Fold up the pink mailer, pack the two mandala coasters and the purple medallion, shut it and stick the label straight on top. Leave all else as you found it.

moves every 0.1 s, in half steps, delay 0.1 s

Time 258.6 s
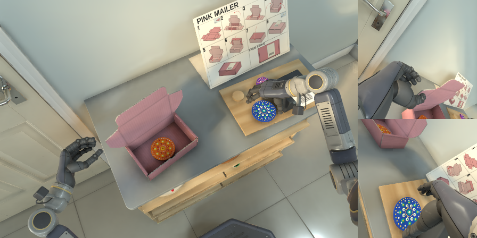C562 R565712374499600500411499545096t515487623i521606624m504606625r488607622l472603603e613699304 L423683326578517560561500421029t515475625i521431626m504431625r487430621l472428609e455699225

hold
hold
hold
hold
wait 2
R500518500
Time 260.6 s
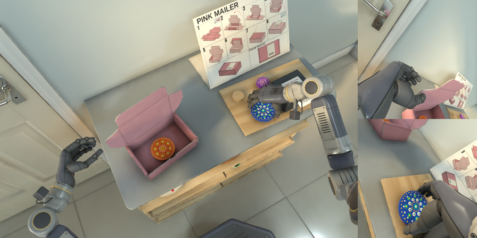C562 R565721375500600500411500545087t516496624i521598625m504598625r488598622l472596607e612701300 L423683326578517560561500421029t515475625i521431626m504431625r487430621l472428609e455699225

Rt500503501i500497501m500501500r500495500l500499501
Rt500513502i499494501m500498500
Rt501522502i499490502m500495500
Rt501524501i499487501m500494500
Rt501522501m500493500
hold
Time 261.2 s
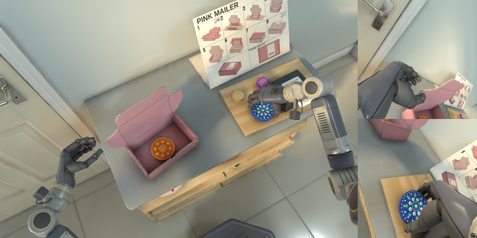C562 R565721375500600500411500545083t515499625i521597625m504597625r488592622l473593608e612701300 L423683326578517560561500421029t515475625i521431626m504431625r487430621l472428609e455699225

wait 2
R500492498
R498452498
R488412498502498500500
R451416490502486500500
R411446484500474500500
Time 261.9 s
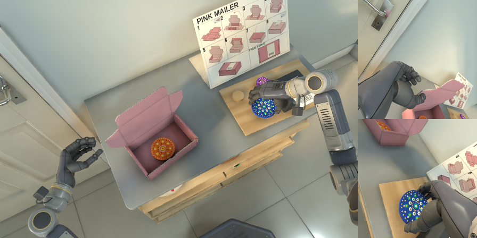C562 R564711375500600500411500545083t516499625i521597625m503597625r488592622l473593608e613699305 L423683326578517560561500421029t515475625i521431626m504431625r487430621l472428609e455699225

R389472482498466500500e476466560
R381486482500464500500e466468556
R380492480500464502500e455470552
R380494480500464502500
R382494480502466502500
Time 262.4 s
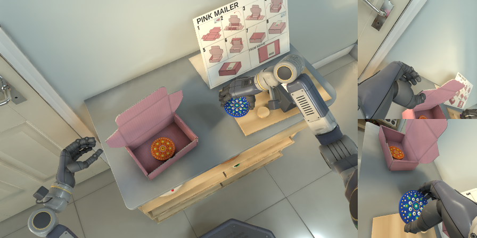C562 R535703370500600500401500516083t516499625i521597625m503597625r488592622l473593608e605690320 L423683326578517560561500421029t515475625i521431626m504431625r487430621l472428609e455698225

R380494478502466502500
R384494467500464502500t499521500m501493500
R389496455502464502500
R395498442502464502500
R402498431500464500500e426470512
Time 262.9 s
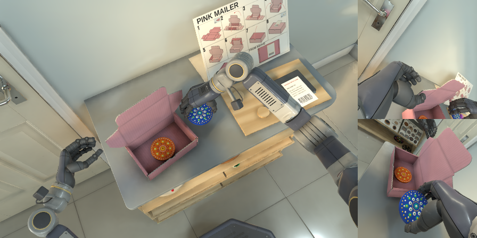C562 R502702362500600500402500482083t515499625i521597625m504597625r488592622l473593608e585680331 L423683326578517560561500421029t515475625i521431626m504431625r487430621l472428609e455698225

R403496425500464500500e425468505
R407502426502466502500t502521501i500486502e421472496
R419528435502470502500e432484484
R439558449500478502500
R469578473500488502500
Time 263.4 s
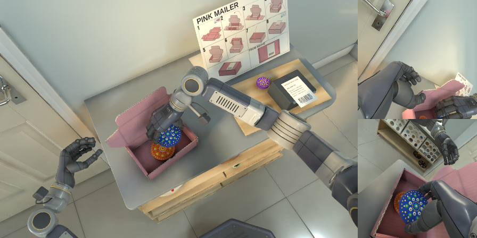C562 R475704343500600500413500451083t515499625i522597625m504597625r488592622l473593608e565673331 L423683326578517560561500421029t515475625i521431626m504431625r487430621l472428609e455698225

R493584493
R504564499
R504536499
R502514498
hold
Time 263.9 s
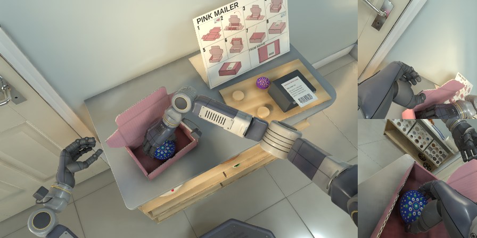C562 R471722340500600500416500446083t515499625i522597626m504597625r488592622l473593608e561678326 L423683326578517560561500421029t515475625i521431626m504431625r487430621l472428609e455698225

hold
hold
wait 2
Rt501510501i499493501m500496500
Rt501500500i500499500m500499500
Rt500499500i500502500m500502500r500502500l500502499
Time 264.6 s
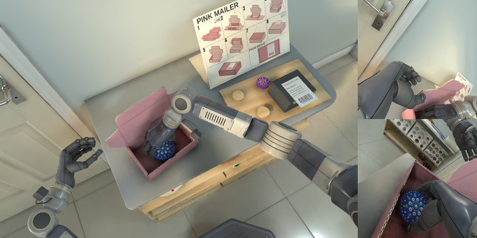C562 R471723340500600500416500446084t516498625i522597625m504597625r488592622l473593608e561678326 L423683326578517560561500421029t515475625i521431626m504431625r487430621l472428609e455698225

Rt499498500i500503500m500503500r500504500l500503499
Rt499497500i500503500m500504500r500505500l500504498
Rt500494499i500505499m500506500r500509500l500507497
Rt500494499r500508500l500508496
Rr500507500l499507497
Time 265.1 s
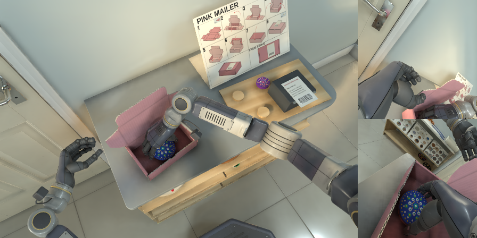C562 R471723340500600500416500446096t515492624i522603625m504604625r487600622l473598605e561678326 L423683326578517560561500421029t515475625i521431626m504431625r487430621l472428609e455698225

Ri499501500l499504498
hold
hold
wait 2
Rr500501500
R502492500
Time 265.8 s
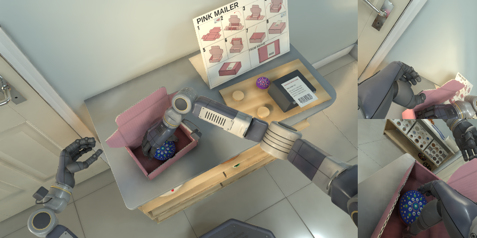C562 R471723340500600500416500446096t515489623i521605624m504605625r487605622l472604602e561678326 L423683326578517560561500421029t515475625i521431626m504431625r487430621l472428609e455698225

R502476500
R502472498
hold
hold
hold
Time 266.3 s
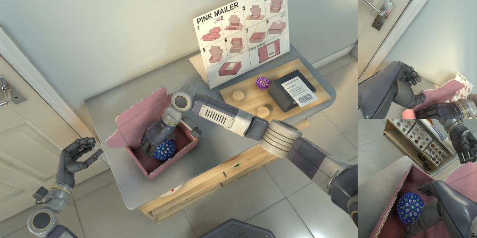C562 R471719340500600500416500446096t515489623i521605624m504605625r487606622l472604602e561677327 L423683326578517560561500421029t515475625i521431626m504431625r487430621l472428609e455698225

hold
R502462498t500503501i500496501m500496500r500496500l500497502
R507426504t500511501i500488501m500488500r500488500l501491505
R529418518500504500500t500512501i500487501m500488500e517472528
R552432537500508500500t500505501i500497500m500501500r500494499l500496502
R575460554498512500500t500506500i500499500m500499500r500495500l500496502
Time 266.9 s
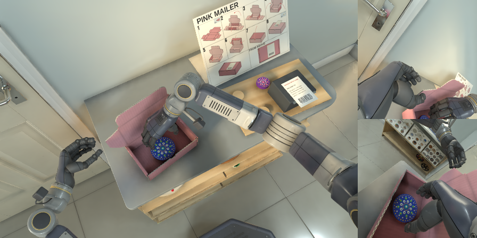C562 R474705343500600501415500448078t515500625i521592626m504594625r487595622l472596607e563673330 L423683326578517560561500421029t515475625i521431626m504431625r487430621l472428609e455698225

R589486563498514500500t500501500i500498500m500496500r500498500l500499500
R593498566500514500500t500500499m500495500r500497500l500497501
R593498567500514500500t500501499i500498500m500496500
R593502566500514498500t500506500i500498500m500499500
R593504564500514498500t500501500i500499500m500499500e556502505
